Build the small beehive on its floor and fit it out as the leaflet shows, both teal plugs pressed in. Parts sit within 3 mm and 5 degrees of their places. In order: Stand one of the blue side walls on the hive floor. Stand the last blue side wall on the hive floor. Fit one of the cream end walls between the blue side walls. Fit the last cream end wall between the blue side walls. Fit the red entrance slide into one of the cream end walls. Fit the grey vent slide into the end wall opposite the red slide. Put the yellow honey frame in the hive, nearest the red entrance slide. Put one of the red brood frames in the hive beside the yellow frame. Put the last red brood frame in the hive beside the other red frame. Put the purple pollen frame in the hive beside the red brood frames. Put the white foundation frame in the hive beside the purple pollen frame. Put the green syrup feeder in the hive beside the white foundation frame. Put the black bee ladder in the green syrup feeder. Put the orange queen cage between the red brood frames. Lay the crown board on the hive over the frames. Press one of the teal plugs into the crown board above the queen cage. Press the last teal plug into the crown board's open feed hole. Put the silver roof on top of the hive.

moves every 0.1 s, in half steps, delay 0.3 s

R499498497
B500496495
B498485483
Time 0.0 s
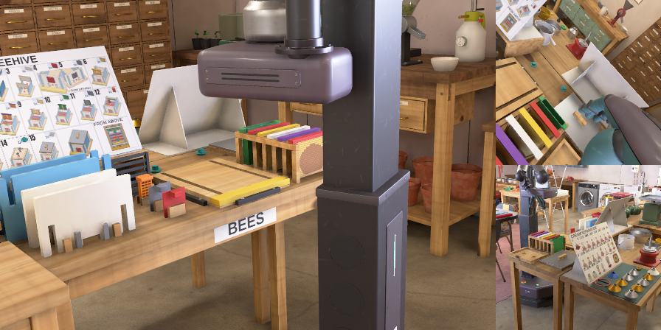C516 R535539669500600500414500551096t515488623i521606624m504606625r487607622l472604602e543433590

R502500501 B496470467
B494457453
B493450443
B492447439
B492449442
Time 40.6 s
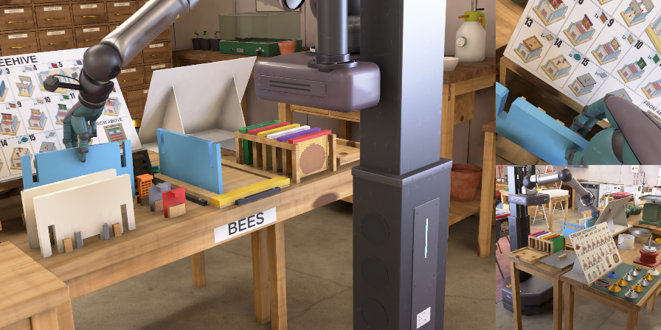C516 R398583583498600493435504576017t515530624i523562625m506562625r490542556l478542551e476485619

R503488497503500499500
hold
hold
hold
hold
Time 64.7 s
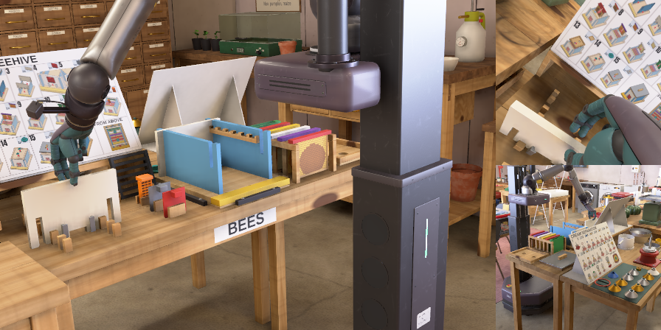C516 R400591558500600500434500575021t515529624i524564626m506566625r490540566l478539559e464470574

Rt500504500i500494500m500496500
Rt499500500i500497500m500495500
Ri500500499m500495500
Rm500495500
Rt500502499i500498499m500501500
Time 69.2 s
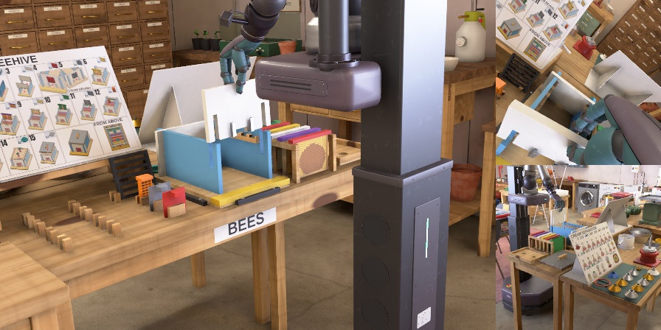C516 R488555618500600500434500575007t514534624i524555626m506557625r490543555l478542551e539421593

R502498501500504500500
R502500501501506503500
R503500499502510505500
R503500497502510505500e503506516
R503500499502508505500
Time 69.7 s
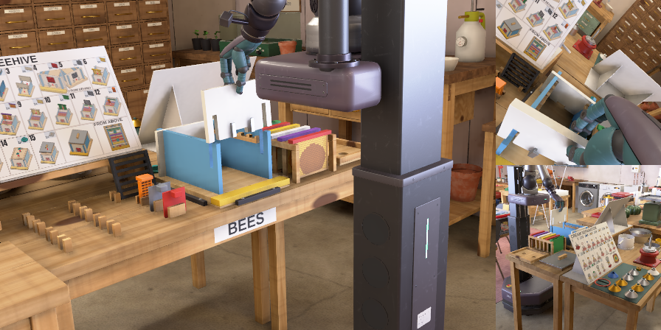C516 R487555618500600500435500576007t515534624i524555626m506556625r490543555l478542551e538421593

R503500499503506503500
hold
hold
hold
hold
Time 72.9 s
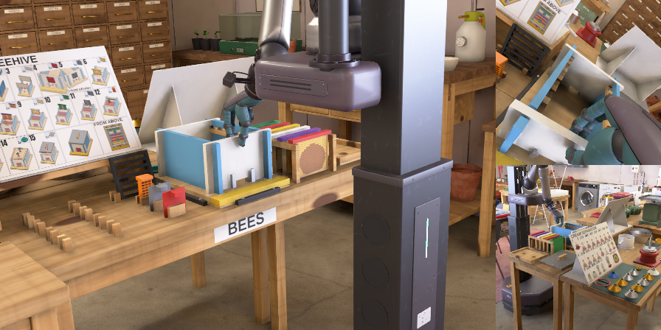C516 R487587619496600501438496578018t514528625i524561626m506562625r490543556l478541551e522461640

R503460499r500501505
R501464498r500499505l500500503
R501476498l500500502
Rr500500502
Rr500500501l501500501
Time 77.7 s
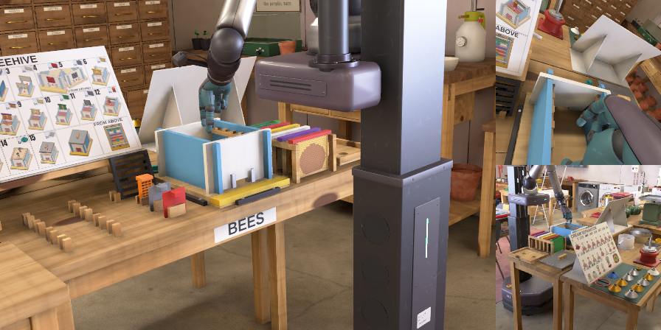C516 R465578622487599501484497599030t515516625i515579626m506544574r490540566l479539559e510453629

R479502390500570513500t500506499i500491499m500500498r500500499l500500499
R485502379502568511500t500501500i500499500m500499500r500500501l500500501e400560452
R488506376504568512500r500500501l500500501
R488514376504568512500m500500501
R489538385505564510500
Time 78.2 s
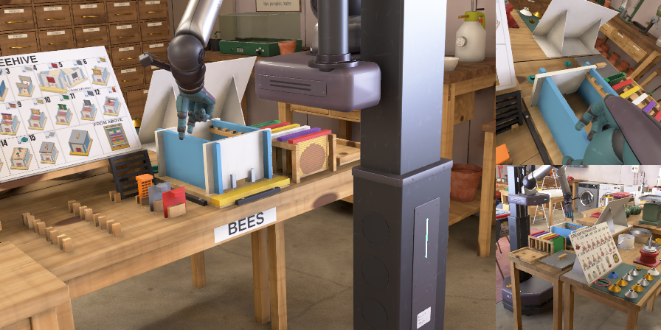C516 R456578604479597509534499594022t515520624i515572625m506544573r490540566l479539559e490463621

R491562398505558510500r500500499
R494588425504542506500
R496598454502526505500
R499590478501512503500
R503570493
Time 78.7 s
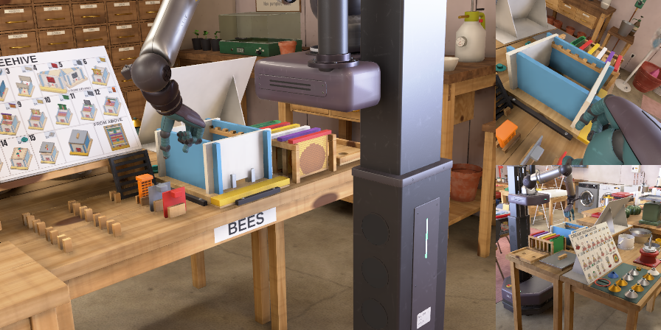C516 R454587582479595522571500571025t515519625i515575625m506543574r490540566l479539560e471480608

R503542497
R503520499
hold
hold
hold
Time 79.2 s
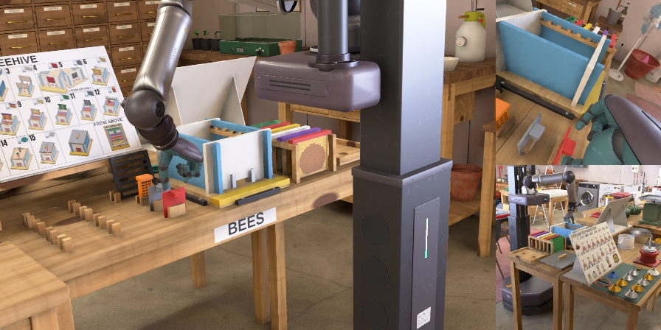C516 R453601579479595523574500567025t515519625i515575625m506543574r490540566l479539560e466491604

R502510501501502503500t500506500i500495500
R502522501
R502528501t500505500i500495500
R502528501t500505500i500495500
Rt500504500i500495500
Rt500505500i500495500
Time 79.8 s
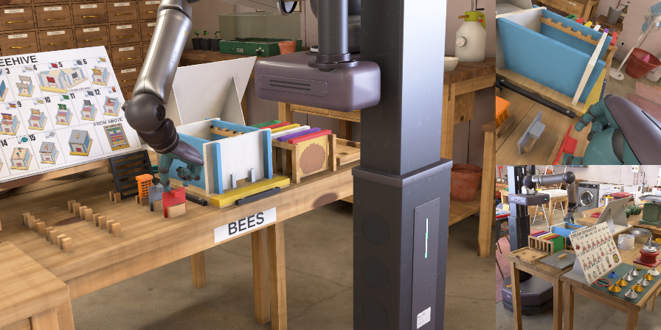C516 R453603579478595524575500566018t515524625i515571625m506543574r490540566l479539560e465493603

R503502499t500505500i500495500
Rt500505500i500495500
Rt500501500i500498500
Rt500506498i501493498m500500499r500500499l500500499
R502500501t501511496i502488496m500500497r500500497l501500497
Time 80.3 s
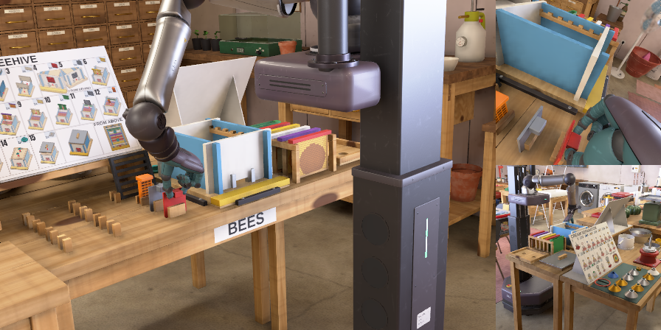C516 R453606579478595524575500566009t515530625i516564626m506543574r490540566l479539560e465495603

Rt501514495i502485495
Rm500500497r500500497l501500497
Rt501515496m500500497r500500497
R503482499m500500497r500500497l500500498
R503450499m500500497r500500497l500500498e510468512
R504414501e520440520
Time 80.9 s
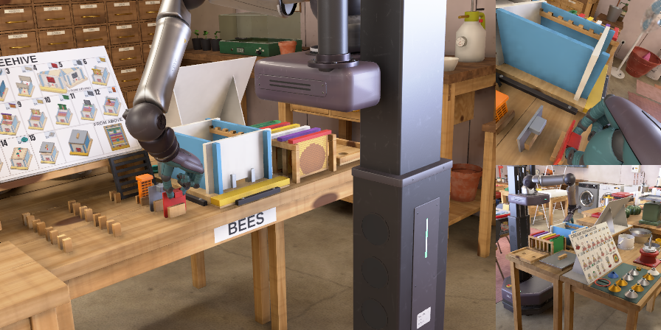C516 R453606579478595524575500566007t515531624i515562625m506544570r490540562l479539556e465495603

R509382505m500500497r500501497l500501498e531414524
R517368513e543400529
R530364522502500501500m500500497l500501498e555394535
R550372538
R568386553504500501500m500501498r499501499l500501499
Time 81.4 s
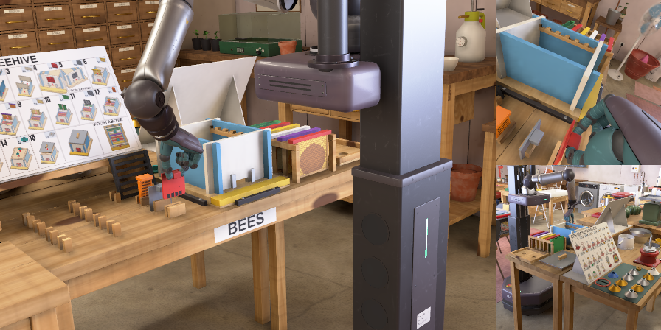C516 R454589580478595524575501566007t515531624i515562625m507544566r490540558l479540553e469482607

R586406568503500503500
R597426577505500504500
R606444582505502504500r500502499l500501499e604422547
R609460585506502502500e605434544
R607484585506502502500e594454539
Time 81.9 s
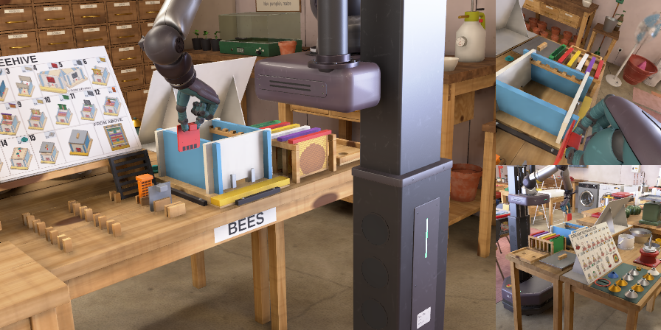C516 R467567591476594525575501567008t515531624i515562625m507545563r490541557l478541552e487461616

R602516581506500502500e570480537
R586550566e530518539
R565582550e488560543
R542602531502500501500e455592541
R526612516
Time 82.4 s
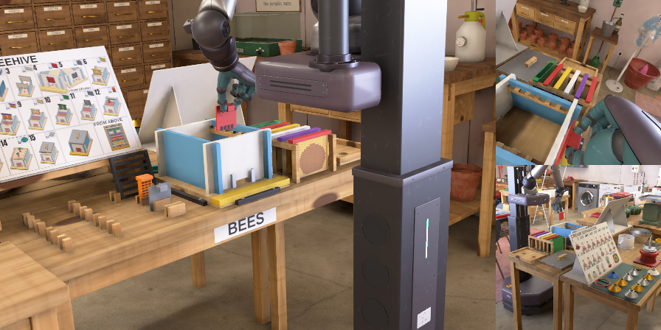C516 R488565608474592529575500566008t515531624i515562625m507545563r490543556l478542551e504453625

R513604505
R508584501
R504556500
R504530500
hold
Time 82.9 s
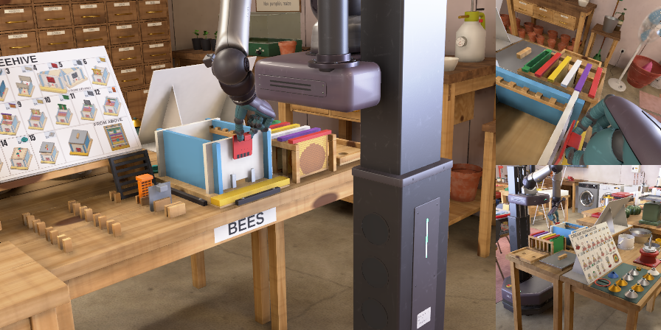C516 R493586612474592529575500566008t515531624i515562625m507545563r490543556l478542551e493472631

hold
hold
hold
R498504506
R494510511
R492518510498500499500
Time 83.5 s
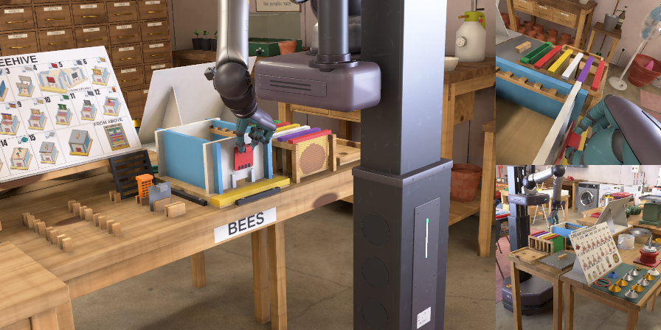C516 R493590612474592529575500566008t515531624i515562625m507545563r490543556l478542551e491476631

R495524507494500498500
R496530505491500495500
R498534506488500491500
R498538506490500492500
R499536502494500493500
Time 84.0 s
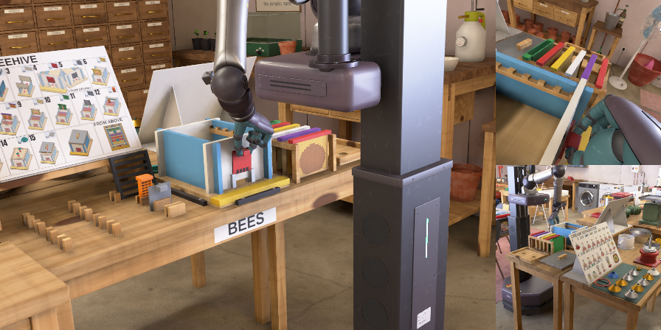C516 R492594614476593527575500566008t515531624i515562625m507545563r490543556l478542551e491479632

R500526500497500497500
R503514499
hold
hold
R502498501t501511497i502489497
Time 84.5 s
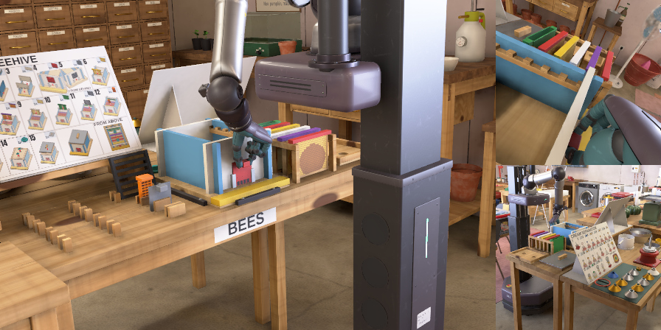C516 R491601614480595523575500566008t515531624i515562625m507545563r490543556l478542551e491483633

R502496501t500504499i500496499e505498504
Rt500499500i500501500e505500504
Rt500497500i500503500
Rt500495500i500505500
R503494499t500488500i500512500m500500502r500498504l501498503
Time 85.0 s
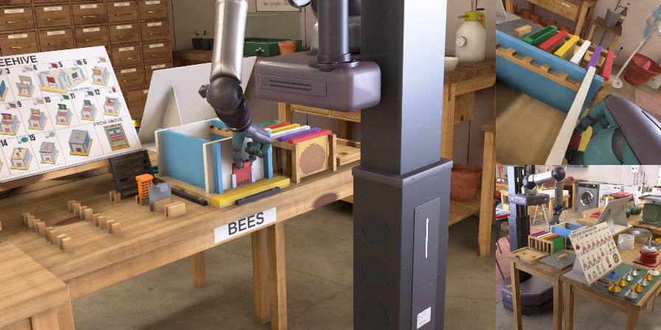C516 R491601614480595523575500566009t515530624i515564626m507545563r490543556l478542551e491483634

R503468499t500491500i500510500m500500506r500499504l501497505
R501438498i500506500r500498507l500499503
R497404497i500501500m500500506r500500504l500499505
R488386493m500499505r500500503e551392483
R463388480m500499504r500500502l501499504e538402473
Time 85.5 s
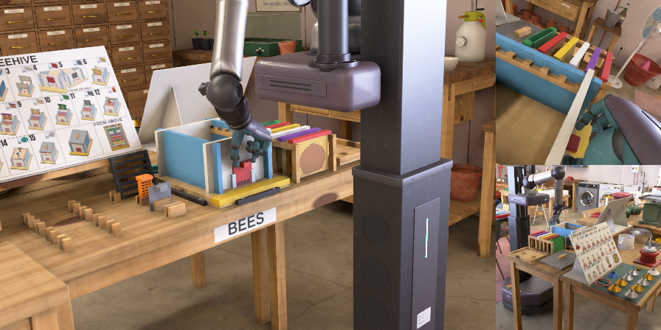C516 R491596614480595523575500566026t515519624i515576626m507545568r490541561l478540555e493479633

R436408466501500503500r500500502e511430464
R407442451e471472457
R389476442m500500501r500499501e440510454
R380500438502500501500r500499501e422536456
R381514436504500501500e415550453
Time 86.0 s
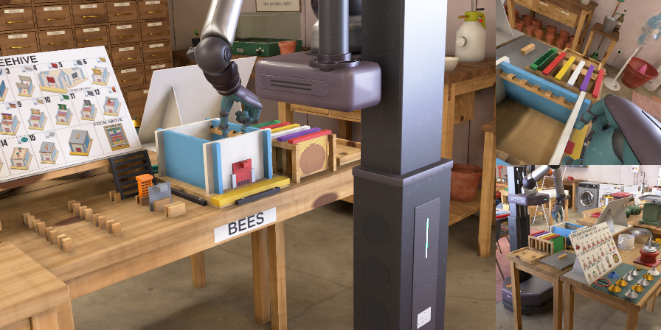C516 R482576610479595523575500566026t515518624i515575626m507544574r490541565l479539559e498462628

R383522437503500503500
R386532438
R399550445
R412568455501498503500
R438586466
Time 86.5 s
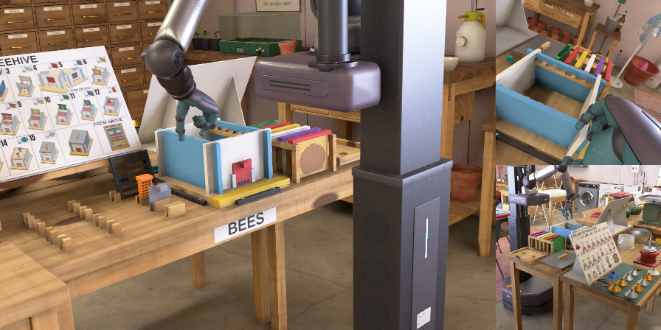C516 R457579597478594525575500566026t515518624i515575626m507544574r490540566l479539560e481471618

R459594478
R481586489501500503500
R493566495
R501540498
hold
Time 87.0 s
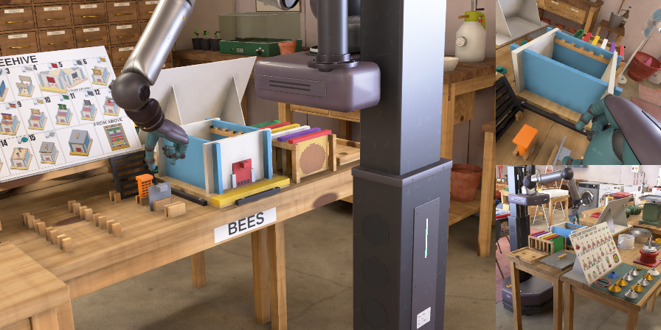C516 R444596590478594526575500566026t515518624i515575626m507544574r490540566l479539560e469487609

hold
hold
hold
R502510501t500505500i500494500
R502522501
R502530501t500505500i500494500
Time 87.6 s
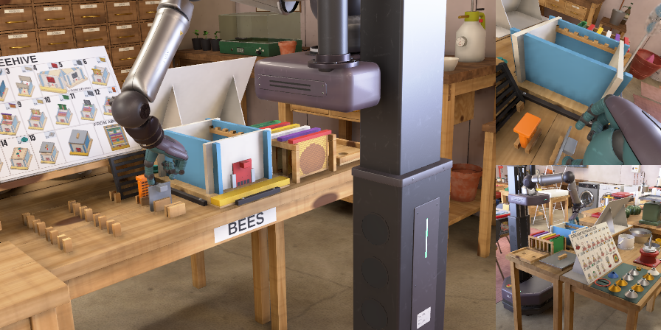C516 R443601590477594526575500566026t515518624i515575626m507544574r490540566l479539560e468491608

R503528499t500504500i500494500
R503520499t500504500i500494500
Rt500504500i500494500
Rt500504500i500494500
Rt500505500i501494500
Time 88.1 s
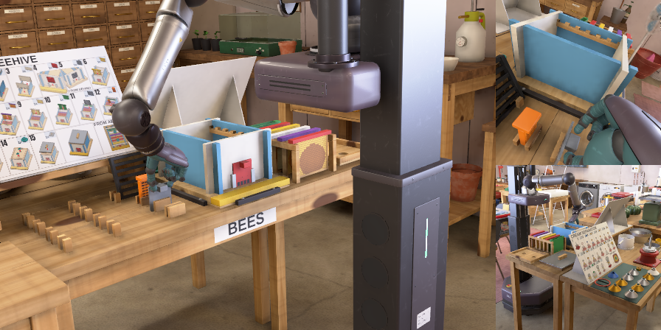C516 R443606590477594526575500566014t515525624i515566626m507544574r490540566l479539560e467494607

Rt500501500i500498500
Rt500505499i501493498m500500499l500500499
Rt501511497i502488496m500500497r500500497l500500498
Rt501515495i502485494l501500497
Ri502486495m500500497r500500497
Rt501516496i502485495m500500497r500500497l501501497
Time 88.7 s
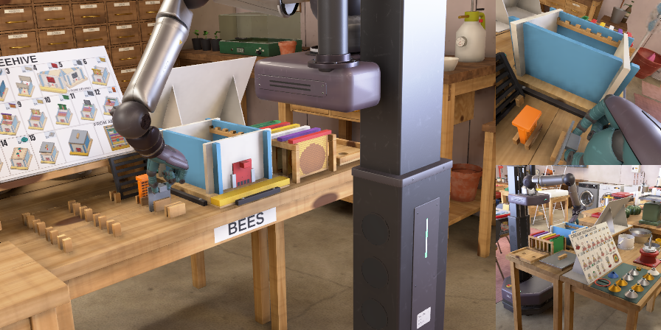C516 R443606590477594526575500566009t515528625i516561626m507544573r490540565l479539559e467495607

R504480501m500500497r500500497e504492506
R504450500m500500497r500500497l500500498e512466513
R504414506501494503500m500500497r500501497l500500498e521440518
R503386514501482503500
R505382534501462503500m500500497r500501498l500501498
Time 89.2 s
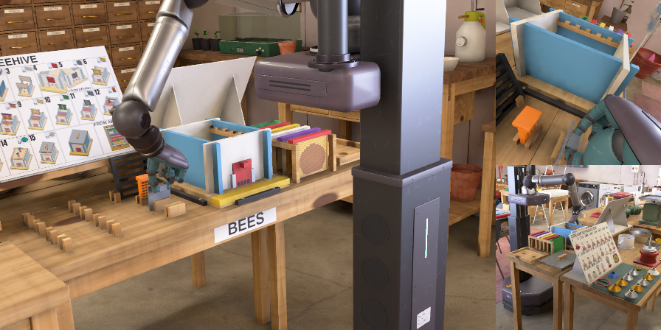C516 R443604590477594526575500566008t515529624i515561626m507544568r490540560l479540555e467493608

R508398554502438501500
R510422572502420501500m500500497r499501498
R511440579502410501500
R511450581501406503500m500501498r500501499l500501499
R509452580501404503500
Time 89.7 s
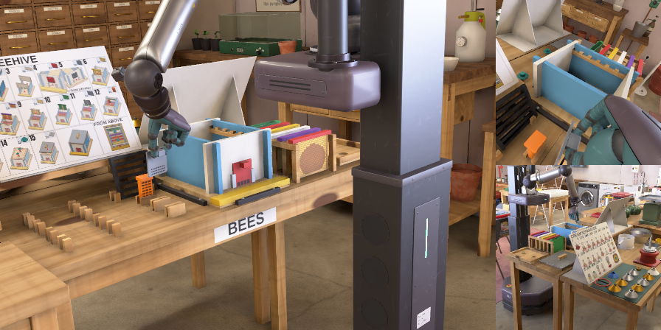C516 R443583598469593518552501586008t515529624i515561626m507544564r490541557l479540552e478472614

R509454580501404503500e635416550
R509454580501404503500
R509454580501404503500
R508452582499404504500
R508454582499404502500
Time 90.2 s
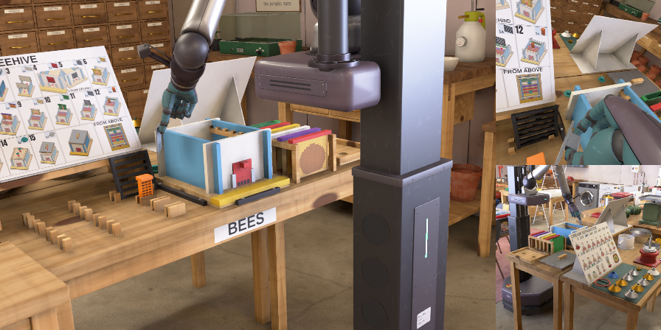C516 R444573614463593494486501599009t515529624i515561626m507545562r490542556l478541551e503453625

R507454584499404502500
R507454584499404502500
R507456586499404502500
R506458588499404504500
R505460589499404504500e577596569
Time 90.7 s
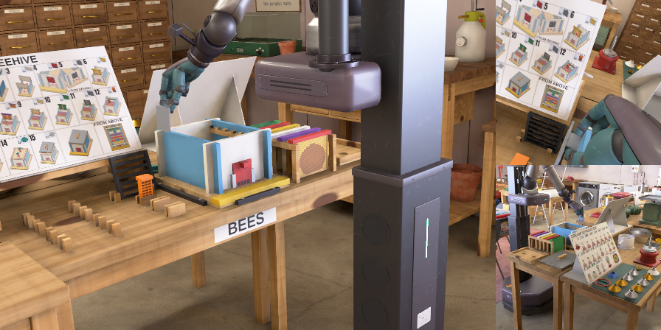C516 R445564629475592471426501568009t515529624i515561626m507545562r490542556l478541551e532447632

R503466589497406503500e534604564
R501474584497406503500
R500488579497404501500
R502504575497404501500
R503528572496408499500
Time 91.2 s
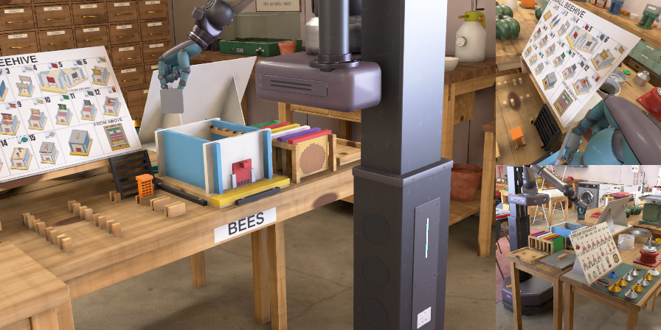C516 R446557646498592460400500506009t515529624i515561626m507545562r490542556l478541551e546465645

R503558565496414499500
R502586552496428499500
R502604535498448499500
R504614518499468497500
R504616508501484498500
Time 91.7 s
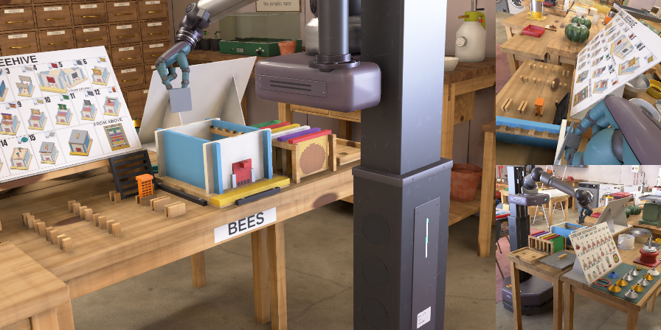C516 R446564662522591465416499445009t515529624i515561626m507545562r490542556l478541551e526489652

R504604501
R501584498
R501556498
R501530498
R503512499
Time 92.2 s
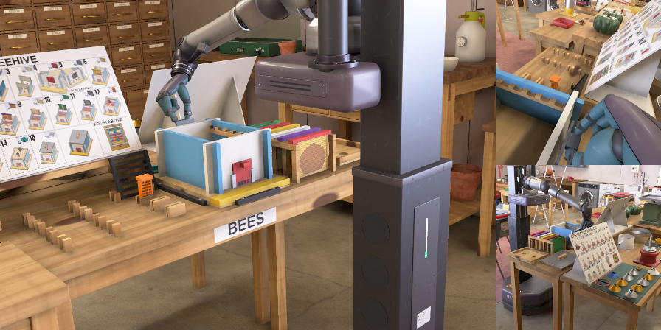C516 R447587664528591468425500434009t515529624i515561626m507545562r490542556l478541551e514508650

hold
hold
hold
hold
hold
hold
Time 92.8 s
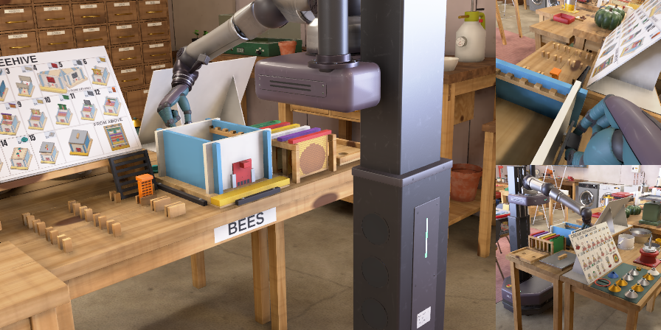C516 R447591664528591469425500434009t515529624i515561626m507545562r490542556l478541551e513510649

R501496498
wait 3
R503502493
R507506488
R507512486
R508516490
R505522491504500501500
R505524493507500505500
